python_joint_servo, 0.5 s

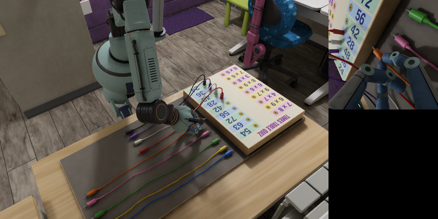R joints 18 35 99 52 66 35, 462 18 46, -2 71 -71, 1 -70 -71, 14, tips 0 28 101, 8 2 144, -8 2 144. Torso joints 120. Base. Camera 948 -386 780, -61 34 -72, 54 84 -7
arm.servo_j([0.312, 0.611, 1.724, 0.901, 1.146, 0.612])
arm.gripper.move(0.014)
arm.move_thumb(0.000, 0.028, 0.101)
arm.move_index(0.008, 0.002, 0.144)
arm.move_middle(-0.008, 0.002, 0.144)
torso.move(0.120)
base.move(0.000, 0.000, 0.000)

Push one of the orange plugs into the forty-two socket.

arm.servo_j([0.029, 0.319, 1.791, 0.363, 0.880, 1.279])
arm.gripper.move(0.000)
arm.move_thumb(0.000, 0.028, 0.102)
arm.move_index(-0.004, 0.002, 0.138)
arm.move_middle(0.005, 0.001, 0.138)
